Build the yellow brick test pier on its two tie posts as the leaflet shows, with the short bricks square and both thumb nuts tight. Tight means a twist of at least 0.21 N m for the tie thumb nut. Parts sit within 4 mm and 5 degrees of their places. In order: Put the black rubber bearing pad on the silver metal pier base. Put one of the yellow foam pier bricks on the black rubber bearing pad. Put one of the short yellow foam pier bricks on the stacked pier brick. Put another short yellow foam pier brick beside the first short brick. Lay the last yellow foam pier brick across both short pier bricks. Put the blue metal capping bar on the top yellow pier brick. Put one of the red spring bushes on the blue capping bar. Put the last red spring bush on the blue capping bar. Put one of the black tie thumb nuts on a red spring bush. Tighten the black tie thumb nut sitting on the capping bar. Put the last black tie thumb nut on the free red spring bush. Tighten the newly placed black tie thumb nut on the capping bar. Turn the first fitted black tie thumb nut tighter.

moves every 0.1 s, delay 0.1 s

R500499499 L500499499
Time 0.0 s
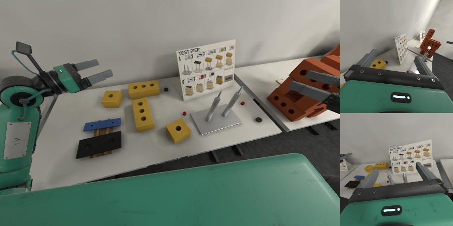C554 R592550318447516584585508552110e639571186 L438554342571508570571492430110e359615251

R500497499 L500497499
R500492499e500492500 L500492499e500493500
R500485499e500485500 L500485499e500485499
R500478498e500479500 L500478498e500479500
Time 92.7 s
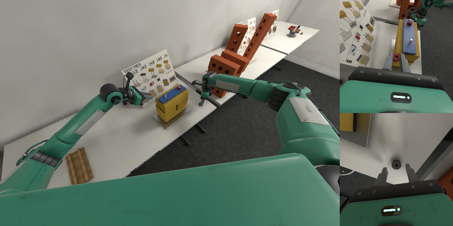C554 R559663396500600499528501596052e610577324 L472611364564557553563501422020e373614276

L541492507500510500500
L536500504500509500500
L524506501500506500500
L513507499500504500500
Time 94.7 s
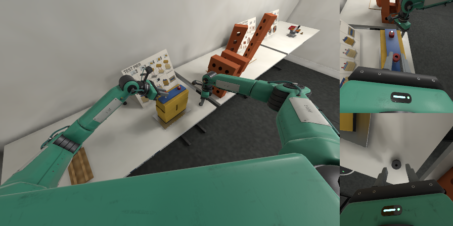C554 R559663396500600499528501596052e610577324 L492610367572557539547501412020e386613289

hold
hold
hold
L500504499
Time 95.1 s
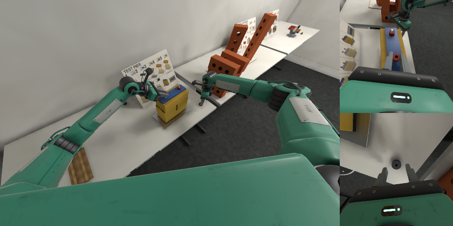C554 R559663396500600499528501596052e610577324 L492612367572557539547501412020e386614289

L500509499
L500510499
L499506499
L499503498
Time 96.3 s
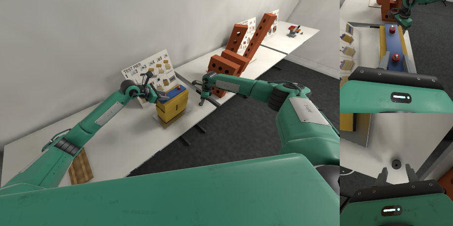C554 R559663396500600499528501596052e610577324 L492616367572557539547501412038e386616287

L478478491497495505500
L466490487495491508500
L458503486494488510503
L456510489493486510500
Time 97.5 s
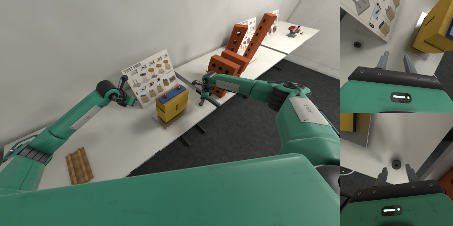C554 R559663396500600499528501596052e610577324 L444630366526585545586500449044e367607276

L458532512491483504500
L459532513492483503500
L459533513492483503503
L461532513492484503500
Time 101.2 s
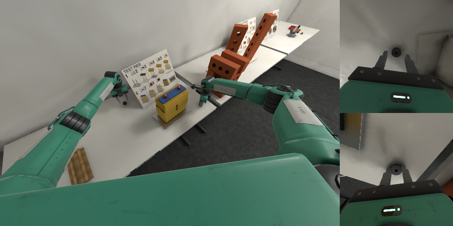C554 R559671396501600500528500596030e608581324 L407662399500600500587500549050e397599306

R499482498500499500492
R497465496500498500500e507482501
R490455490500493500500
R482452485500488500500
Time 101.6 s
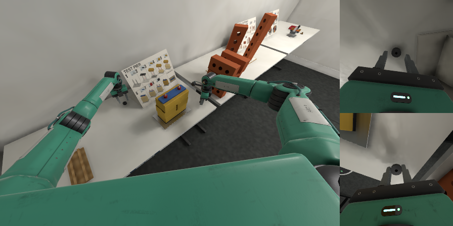C554 R558662395501600500525500597030e610577323 L407662399499600500587500549050e397599305

R478453482500485500500
R477454481499485500500
R477453482499484500500
R477452483499483500500
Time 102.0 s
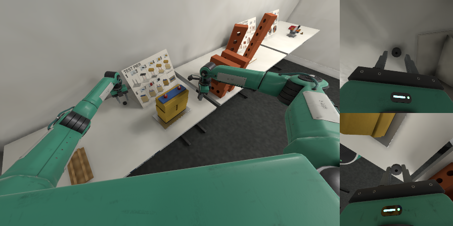C554 R549642388501600500504500600030e614568323 L407662399500600500587500549050e397599306

R477451487499483500500
R477453491500482500500
R474456495500482500500e485481511
R469459499500482500500e477480515
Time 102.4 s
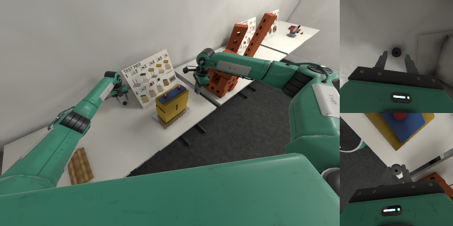C554 R539622383500600500477500597030e613560325 L407662399500600500587500549050e397599306

R461465503499482499500
R455473505499483500500
R455487503500485500500
R461499499501487500500
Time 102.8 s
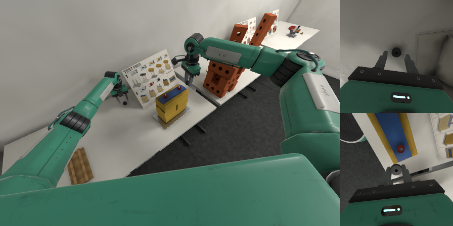C554 R522609385500600499453501588030e601553332 L407662399500600500587500549050e398599306

R473507497501491500500
R486509497500495500500 L500498498
R495507498
hold
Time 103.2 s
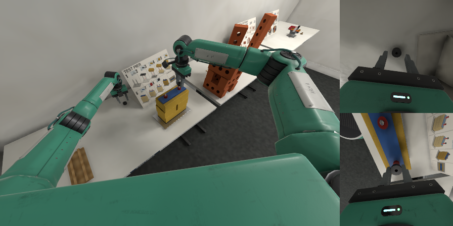C554 R512612384501600499443501582030e591554335 L407662399500600500587500549050e397599305

hold
hold
R500500499500500501500
R500502499500500502500
R501503499
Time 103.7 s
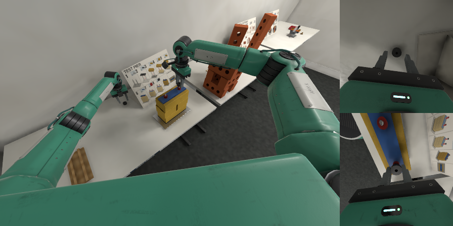C554 R512612384500600500443501582030e591554336 L407662399500600500587500549050e397599305

R501503499
R500503499
R500503499500504500500
R500502499500522500500
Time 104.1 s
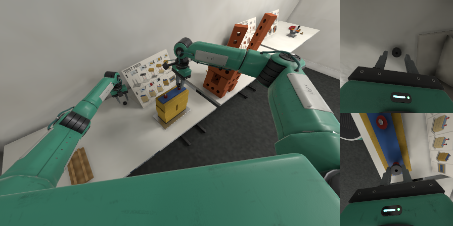C554 R512614384499600499443500582030e592556335 L407662399500600500587500549050e397599305

R500501499500542500500
R500501499500552500500
R500501499500554500500
R500501499499554500500
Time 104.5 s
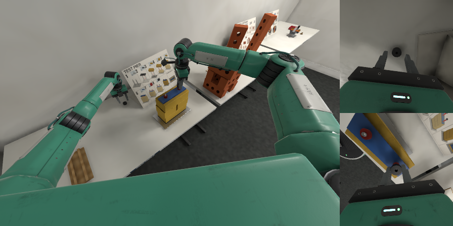C554 R512614384499600500491500600029e592556335 L407662399500600500587500549050e397599306

R500501499499554500500e497500501
R500501499499554500500
R500500499499554500500
R500500499499554500500
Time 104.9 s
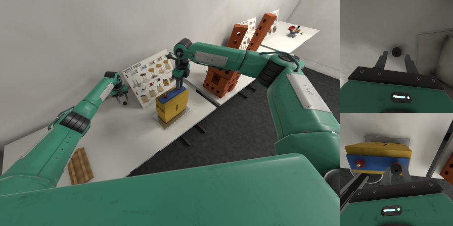C554 R512614384499600500565500576029e592556336 L407662399500600500587500549050e397599306

R500500499499555500500
R500500499500554501500
R500500500500553501500
R500500500499553500500
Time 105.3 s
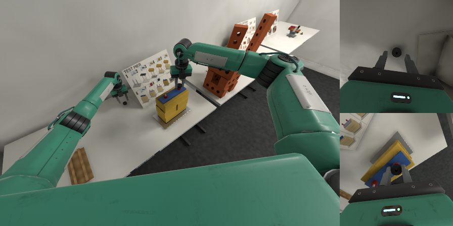C554 R512614384500600500600500506029e592557335 L407662399500600500587500549050e398599306

R500500500499554500500e497498501
R500500500500555501500
R500500500500555500500
R501500500499554500500
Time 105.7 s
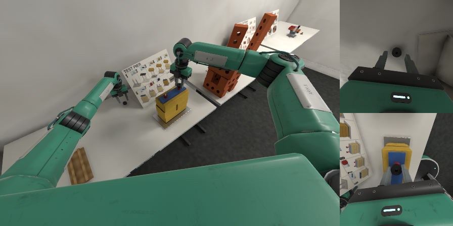C554 R512614384500600500574500433029e592556336 L407662399500600500587500549050e397599306

R501500500500550501500
R501500500500532500500
R501500499500512500500
hold
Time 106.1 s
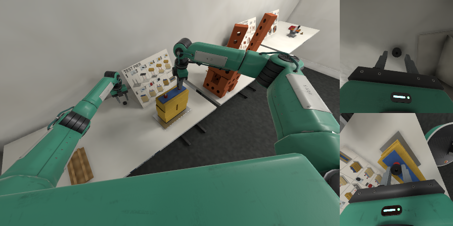C554 R512614384500600500518500402029e592556336 L407662399500600500587500549050e397599306

hold
R501500499500477500510
R501500499500454500500
R500499499501445500500
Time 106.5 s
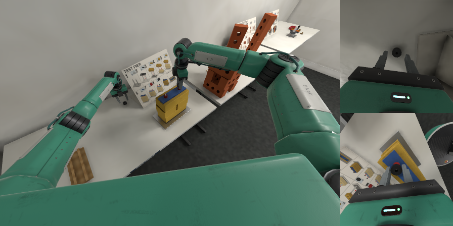C554 R512614384500600500529500404039e592556335 L407662399500600500587500549050e397599306

R500498499501444500500
R500498499501444500500
R500498499501444500500
R500499499500443500500
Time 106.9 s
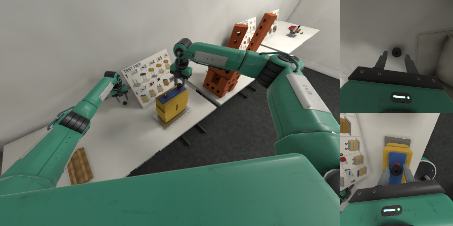C554 R512614384499600500590500456039e592556335 L407662399500600500587500549050e397599305

R500499499500444500500
R500499499501444500500e499497500
R501499499501443500500
R501499499501445500500
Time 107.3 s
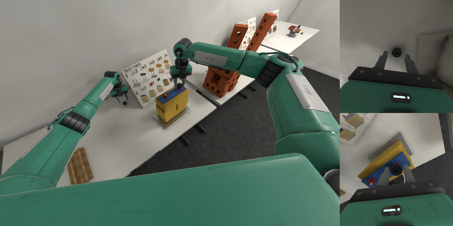C554 R512615384499600500593501538039e592557335 L407662399500600500587500549050e397599305

R500500498500444500500
R500499499500443500500
R500499499501443500500
R500499499501443500500
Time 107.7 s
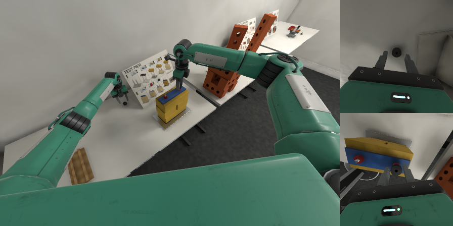C554 R512615384499600499535501594039e592557335 L407663399500600500587500549050e398599305

R501498499501444500500
R500498499500445500500
R500499499500444500500
R500499499501443500500
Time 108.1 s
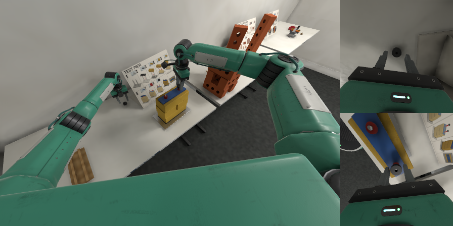C554 R512615384499600500454500589039e592557335 L407663399500600500587500549050e398599306

R501499499501443500500
R500499498501444500500
R500499498500444500500
R500499499500444500500
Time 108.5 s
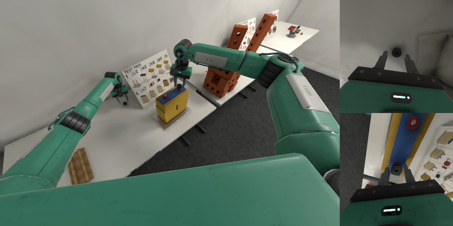C554 R512615384499600500403499525039e592557335 L407663399500600500587500549050e398599306

R500499499501452500484
R500499499501491500500e498497501
R501499499500532500500
R501499499499552500500
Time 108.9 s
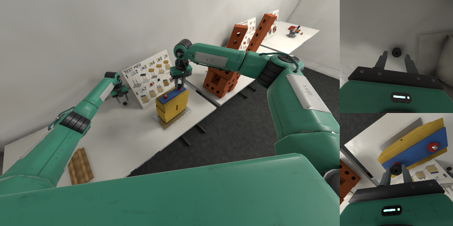C554 R512614384499600500405499470030e592556335 L407663399500600500587500549050e397599305

R500499499499555500500
R500499499499556500490
R500499499500557500500
R500499499500557500500
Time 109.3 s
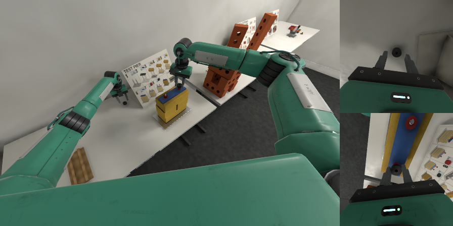C554 R512614384499600499412500547030e592555335 L407662399500600500587500549050e397599305

R500499499500556500500
R500499499499556500500
R500499499499557500500
R500499499499557500500e497499501
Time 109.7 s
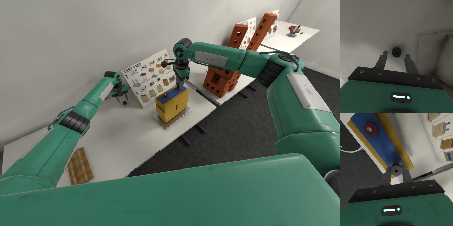C554 R512614384499600500476500597030e592556335 L407662399500600500587500549050e397599306

R500499499500556500500
R500499499500557500500
R500499499500556500500
R500499499500556500500
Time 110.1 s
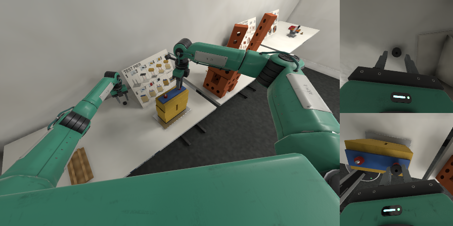C554 R512614384499600500557501582030e592556335 L407662399500600500587500549050e397599306

R500499499499557500500
R500499499499556500500
R500499499500555501500e498498501
R500499499500556501500
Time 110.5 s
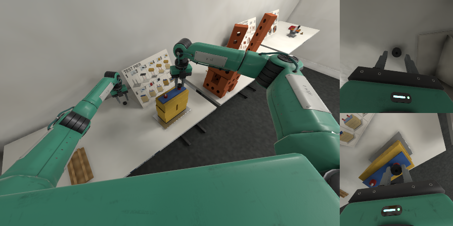C554 R512614384500600499599500513030e591557335 L407662399500600500587500549050e397599306

R500499499499557500500
R500499499499556500500
R500499499500556500500
R500499499500556500500
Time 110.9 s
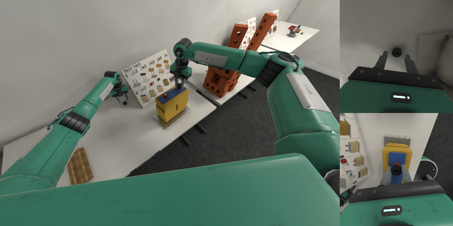C554 R512614384500600500576500435029e592556335 L407662399500600500587500549050e397599306

R500499499499552501500
R500499499500533501500
hold
R500499499500502500500
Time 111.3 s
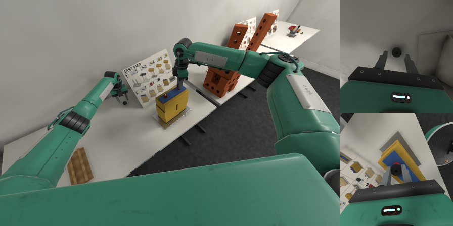C554 R512614384499600500517500401029e592557335 L407662399500600500587500549050e397599306

hold
hold
R500499499500478500510
R500499499500457500500
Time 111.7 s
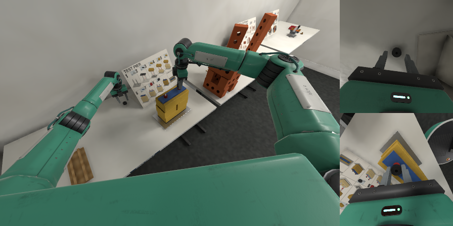C554 R512614384499600500518500402030e592557335 L407662399500600500587500549050e397599306

R500499499501449500500
R500499499501449500500
R501499499501449500500
R500499499500448500500
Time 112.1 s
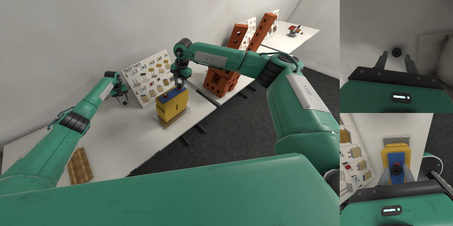C554 R512614384499600500581500441039e592557335 L407662399500600500587500549050e397599305

R500499499500448500500e497497501
R500499499501449500500
R501499499501449500500
R501500498501449500500
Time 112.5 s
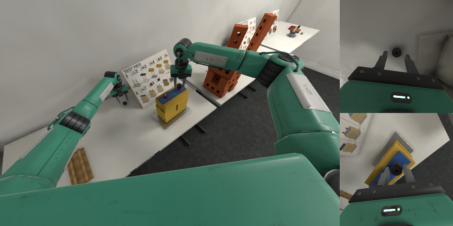C554 R512614384499600500599501513039e592556335 L407662399500600500587500549050e397599305

R500499499501448500500
R500499499501448500500
R500499499500448500500
R500499498500449500500
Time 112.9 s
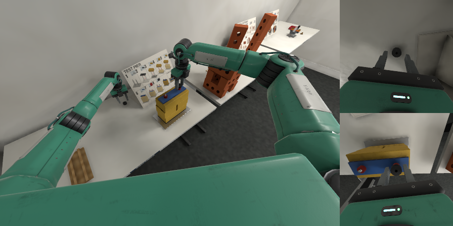C554 R512614384499600500562500579039e592556335 L407662399500600500587500549050e397599305

R500499499501449500500
R501499499501449500500
R501499499500449500500
R500499499500448500500
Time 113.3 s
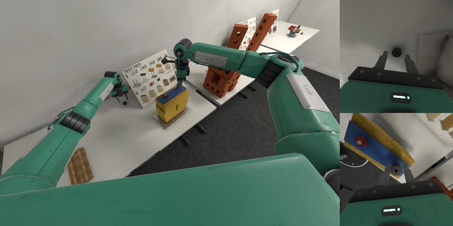C554 R512614384499600500490500599039e592556335 L407662399500600500587500549050e397599305

R500499499501448500500
R500499499501449500500e496497502
R500499499501448500500
R500499499501449500500
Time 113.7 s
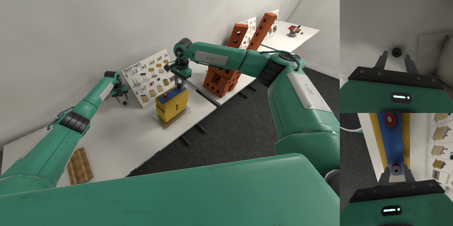C554 R512614384499600500424500564039e592555335 L407661399500600500587500549050e397599305

R500498499500449500500
R501499498500456500484
R500499499500493500500
R500499499500533500500
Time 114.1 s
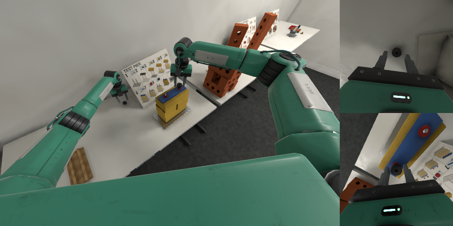C554 R512613384499600499400499506031e592555335 L407661399500600500587500549050e397599305

R500499499500552500500
R500499499500556500500
R500499499499557500500
R500499499499557500490e497497501
